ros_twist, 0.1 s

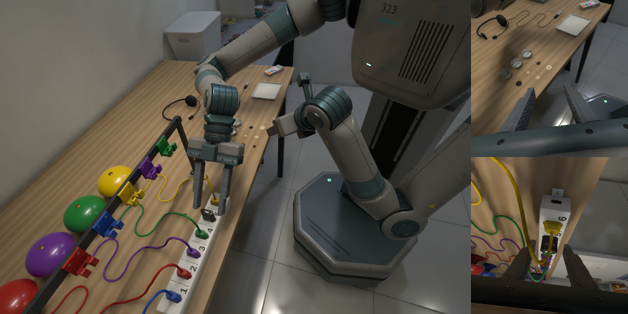R 649 -104 79, 54 35 -77, -54 84 0, 56. L 336 -177 99, -17 -68 -71, -97 24 0, 59. Camera 742 229 596, -34 -59 -73, -79 60 -12

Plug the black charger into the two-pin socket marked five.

right_twist: {linear: {x: -0.062, y: -0.009, z: 0.136}, angular: {x: 0.02, y: 0.01, z: 0.01}}
right_gripper: {position: 0.064}
left_twist: {linear: {x: 0.000, y: 0.000, z: 0.000}, angular: {x: 0.00, y: 0.00, z: 0.00}}
left_gripper: {position: 0.059}
